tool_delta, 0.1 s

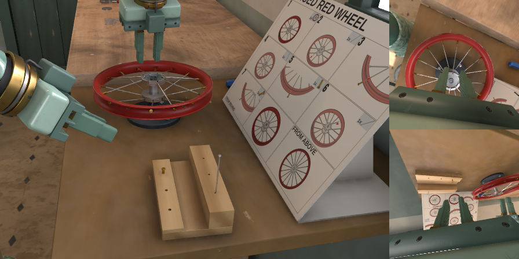R -119 266 457, 59 65 48, -64 1 77, 21. L -89 277 786, -8 97 21, 92 -1 38, 25. Base. Camera 406, 2 50 87, 100 -3 0

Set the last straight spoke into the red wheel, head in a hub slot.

R500500500 L448498472499473499500 B500500500
